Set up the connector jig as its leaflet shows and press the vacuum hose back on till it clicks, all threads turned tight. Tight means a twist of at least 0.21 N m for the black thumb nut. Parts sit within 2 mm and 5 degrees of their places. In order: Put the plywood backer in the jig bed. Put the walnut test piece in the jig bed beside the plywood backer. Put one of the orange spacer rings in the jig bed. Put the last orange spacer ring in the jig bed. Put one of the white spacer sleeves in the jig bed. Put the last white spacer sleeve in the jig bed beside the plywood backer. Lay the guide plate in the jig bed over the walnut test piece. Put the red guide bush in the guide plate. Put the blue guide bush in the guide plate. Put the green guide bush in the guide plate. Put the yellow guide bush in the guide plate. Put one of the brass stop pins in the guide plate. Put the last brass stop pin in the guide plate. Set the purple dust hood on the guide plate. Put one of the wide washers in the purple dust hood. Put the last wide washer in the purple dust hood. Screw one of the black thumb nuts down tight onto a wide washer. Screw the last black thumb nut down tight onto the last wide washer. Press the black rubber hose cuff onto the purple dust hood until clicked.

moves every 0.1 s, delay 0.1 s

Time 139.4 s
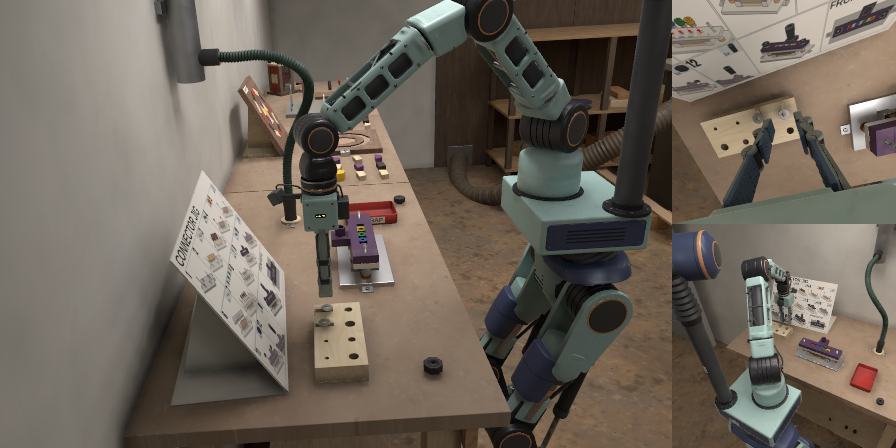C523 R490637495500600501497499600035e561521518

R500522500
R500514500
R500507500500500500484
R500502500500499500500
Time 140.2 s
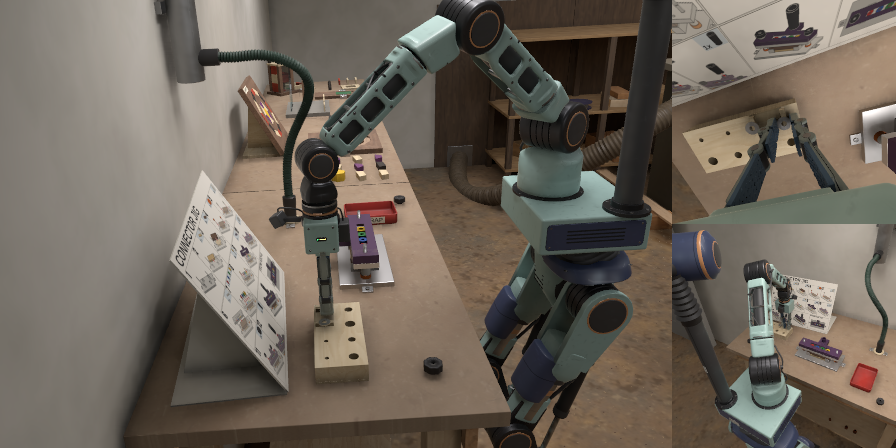C523 R489646494500600501496499600021e557525516

hold
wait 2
R500496500
R500491501
R502484506
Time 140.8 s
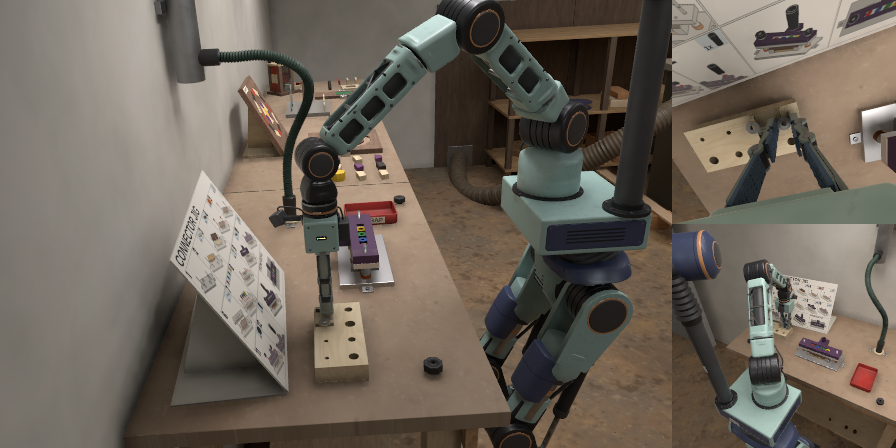C523 R489645494500600501496499600021e557525516

R506479514
R512477527
R517478538e518474521
R519482544e519475523
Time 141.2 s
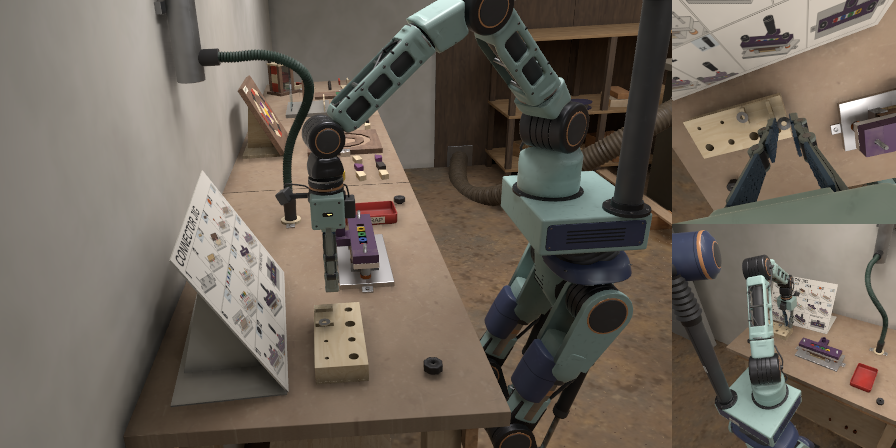C523 R493636503499600501496499600021e562518521

R519487546e518478524
R520491548e516481524
R520493547e515483523
R519496543e513486520
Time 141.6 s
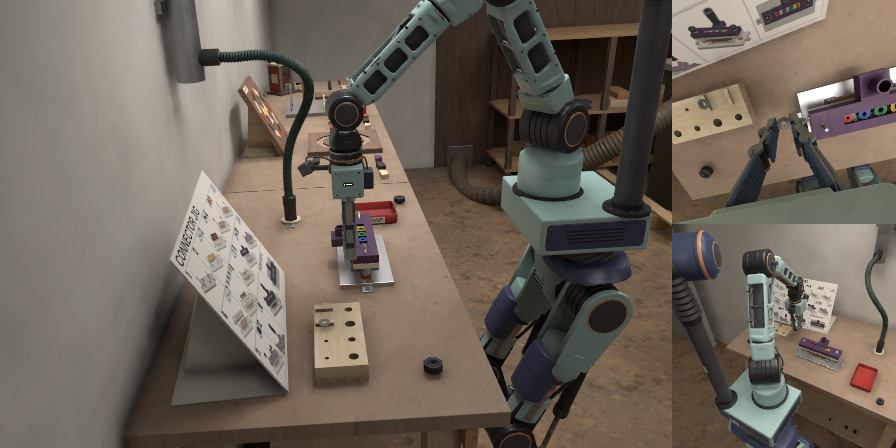C523 R503631523499600500496500600021e571508531

R516500537e510491516
R510505526
R505508514500501500500
R502506505
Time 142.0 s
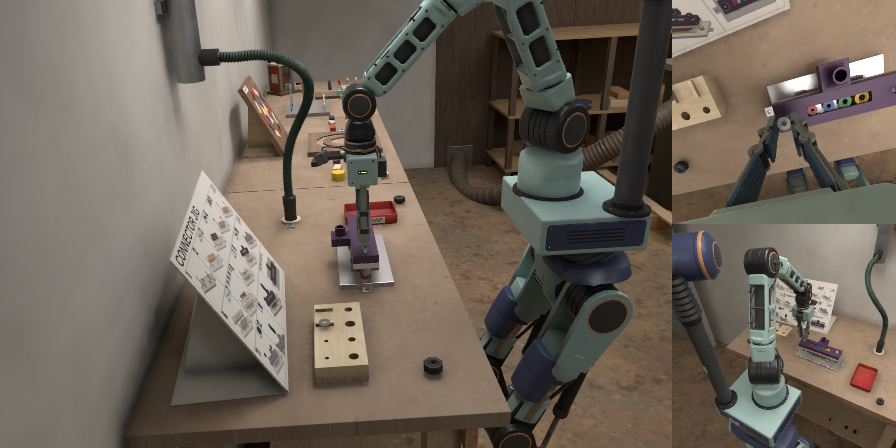C523 R510632537500600500497500600021e575503539

R501502501
hold
hold
R500501500
R500503499
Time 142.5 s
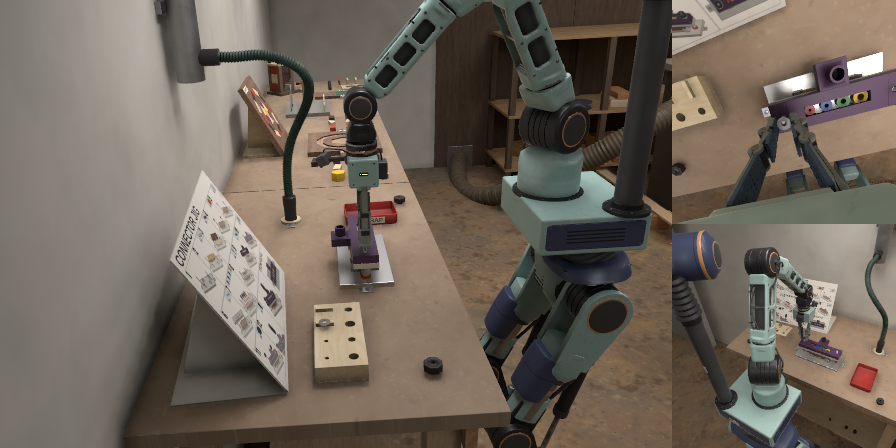C523 R510633537500600500497500600021e575503539

R499504499
R499504500
R500504500
R500505500
